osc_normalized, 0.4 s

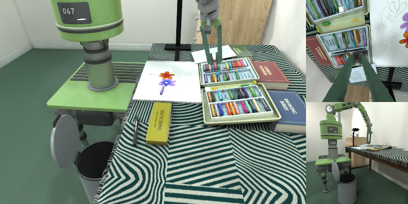R 224 637 787, -31 24 -92, -6 -97 -23, 10. Camera 1132 487 1189, -80 -12 -59, -13 99 -3

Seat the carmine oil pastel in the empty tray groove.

[-0.272, 0.247, 0.017, 0.065, -0.231, 0.269, 0.91]
